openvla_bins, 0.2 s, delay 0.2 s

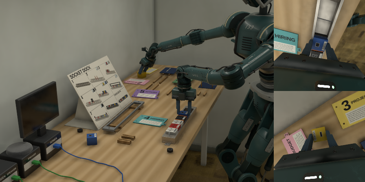R 39 -135 2614, -37 70 61, 66 -26 71, 43. L 232 105 1868, 3 95 32, 93 9 -36, 43. Base. Camera 757, -2 -95 -32

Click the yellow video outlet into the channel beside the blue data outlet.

128 128 128 128 128 128 77 127 132 129 128 128 128 78 128 128 128
